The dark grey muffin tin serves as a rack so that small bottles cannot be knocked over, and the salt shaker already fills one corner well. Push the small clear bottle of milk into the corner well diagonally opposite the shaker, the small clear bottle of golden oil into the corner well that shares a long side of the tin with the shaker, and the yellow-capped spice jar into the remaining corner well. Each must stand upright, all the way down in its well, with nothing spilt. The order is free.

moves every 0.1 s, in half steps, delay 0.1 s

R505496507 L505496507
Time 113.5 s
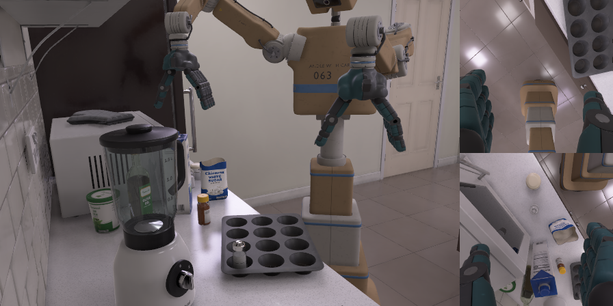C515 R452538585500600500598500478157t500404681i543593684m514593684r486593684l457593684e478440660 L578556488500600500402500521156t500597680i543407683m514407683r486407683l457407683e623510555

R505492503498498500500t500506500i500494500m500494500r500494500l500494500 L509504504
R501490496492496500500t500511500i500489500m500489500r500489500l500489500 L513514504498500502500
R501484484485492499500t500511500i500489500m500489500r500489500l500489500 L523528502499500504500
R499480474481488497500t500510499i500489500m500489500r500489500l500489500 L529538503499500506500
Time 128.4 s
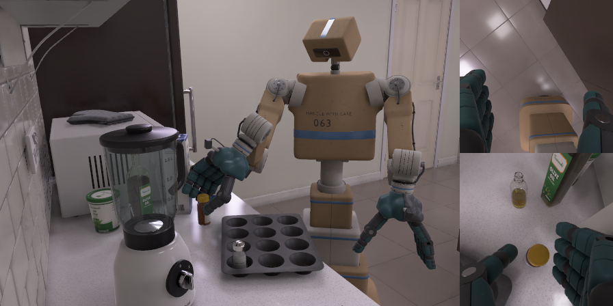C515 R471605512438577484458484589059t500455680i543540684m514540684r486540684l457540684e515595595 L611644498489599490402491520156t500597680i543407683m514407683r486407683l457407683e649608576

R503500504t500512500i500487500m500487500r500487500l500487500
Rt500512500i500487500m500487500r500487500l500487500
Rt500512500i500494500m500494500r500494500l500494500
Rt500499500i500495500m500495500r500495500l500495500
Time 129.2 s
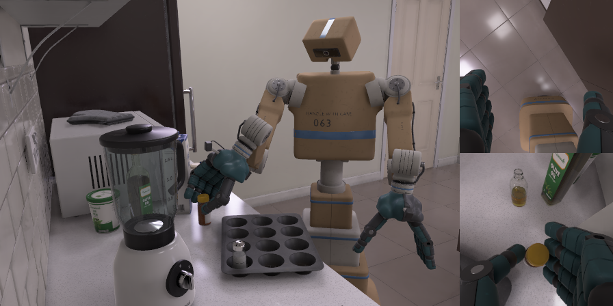C515 R471607512438577484458484589030t500469680i543524683m514524683r486524683l457524683e516596595 L611644498489599490402491520156t500597680i543407683m514407683r486407683l457407683e649608576

R502480502t500525491i500489497m500489497r500489497l500489497
R504466499
R512456490500494500500t500523492r500488496
R524452475500488500500
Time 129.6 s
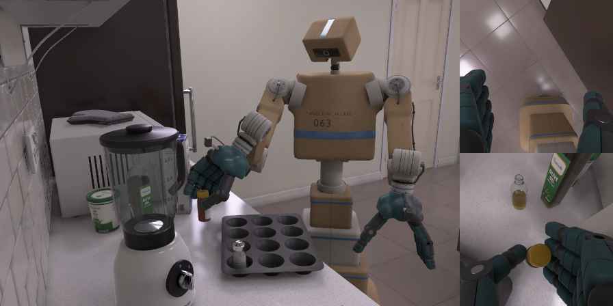C515 R471602512438576484457484589028t500471679i543525684m514525684r486525684l457525684e515594594 L611644498489599490402492520156t500597680i543407683m514407683r486407683l457407683e649608576

R539452458500480500500
R550456442500472500500
R558462430500468500500
R565472425500466500500
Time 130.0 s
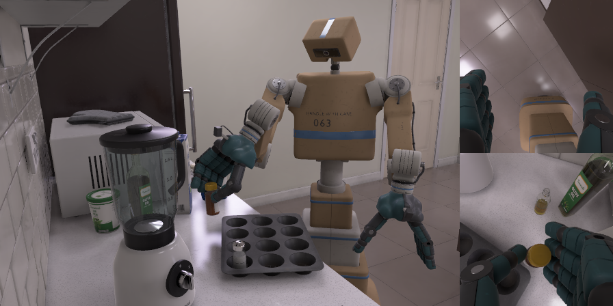C515 R480593501441577474443484581028t500471679i543525684m514525684r486525684l457525684e518588588 L611644498489599490402492520156t500597680i543407683m514407683r486407683l457407683e649608576

R569482424500466500500
R571488423498466500500
R573488425498466500500
R574488427498466500500
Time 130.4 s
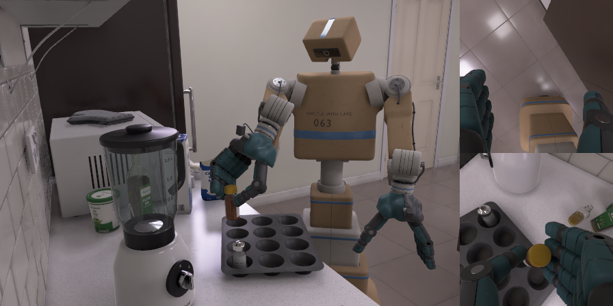C515 R494591483450577461425484564028t500471679i543525684m514525684r486525684l457525684e526582582 L611644498489599490402492520156t500597680i543407683m514407683r486407683l457407683e649608576

R576488427498464498500
R576494429498464498500
R574498431498464500500
R574506431498462500500
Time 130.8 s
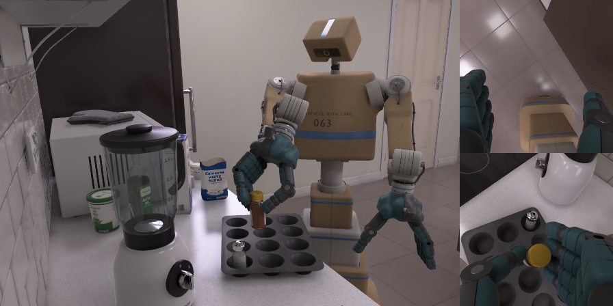C515 R511590467461577449411484543028t500471679i543525684m514525684r486525684l457525684e533574577 L611644498489599490402492520156t500597680i543407683m514407683r486407683l457407683e649608576

R569512436498464500500
R561518444498468498500
R551518456498474498500
R538514466500478498500
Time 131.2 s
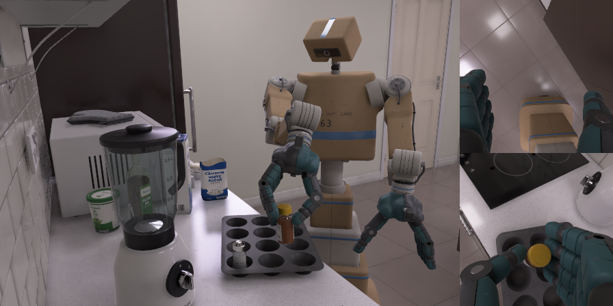C515 R525594453475577442403484521028t500471679i543525684m514525684r486525684l457525684e538565572 L612644498489599490402491520156t500597680i543407683m514407683r486407683l457407683e649608576

R530510476500482500500
R520506486498488500500r500487495
R510504500
hold
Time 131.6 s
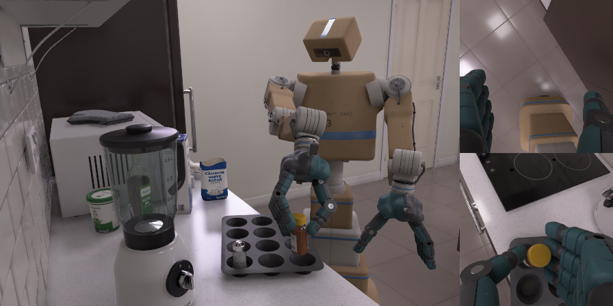C515 R531596447481577440402484510028t500471679i543525684m514525684r486525684l457525684e541557570 L612644498489599490402491520156t500597680i543407683m514407683r486407683l457407683e649609576

hold
hold
hold
R501498506
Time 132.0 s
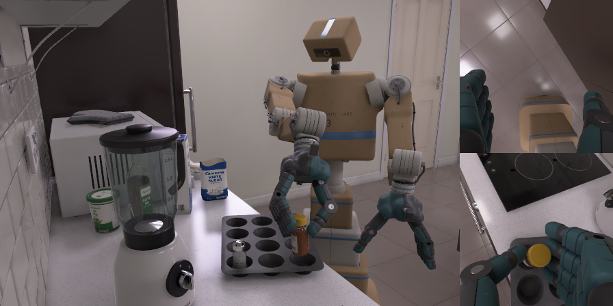C515 R531596447481577439402484510028t500471679i543525684m514525684r486525684l457525684e541558570 L612644498489599490402491520156t500597680i543407683m514407683r486407683l457407683e649609576

R505502505
R505504505
R505508507
R503506507
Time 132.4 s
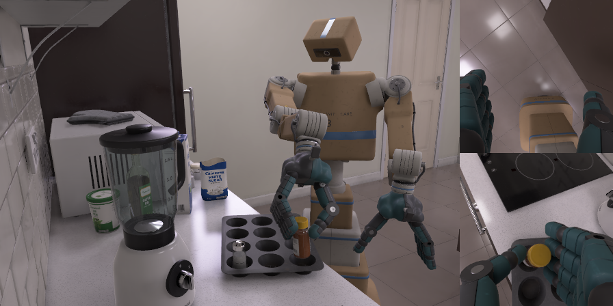C515 R531598445481577439402484510028t500471679i543525684m514525684r486525684l457525684e542556570 L612644498489599490402491520156t500597680i543407683m514407683r486407683l457407683e649608576

R504506509
R502504510
R502508512
R500506512
